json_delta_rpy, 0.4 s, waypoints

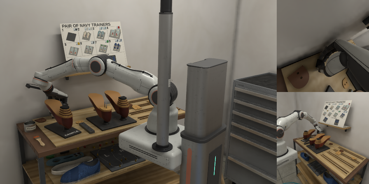R 819 110 34, -3 1 -100, 34 -94 -1, 26, tips 21 42 176, 34 89 178, 9 90 178, -14 57 94, -31 55 85. Base. Camera -755 1098 717, 64 -72 -29, -75 -66 0

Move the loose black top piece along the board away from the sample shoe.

{"arm": {"position": {"x": -0.4, "y": 0.8, "z": -2.0}, "rotation": {"roll": 0.0, "pitch": 0.1, "yaw": 0.0}, "grip": 0.06, "thumb": {"thumb_x": 0.3, "thumb_y": 6.7, "thumb_z": 0.3}, "index": {"index_x": -0.8, "index_y": -2.2, "index_z": 0.4}, "middle": {"middle_x": 0.0, "middle_y": 1.5, "middle_z": -0.2}, "ring": {"ring_x": -0.4, "ring_y": 0.1, "ring_z": 0.8}, "little": {"little_x": 0.4, "little_y": -0.3, "little_z": -0.5}}, "base": {"forward": 0.0, "left": -0.1, "turn_left": 0.0}}
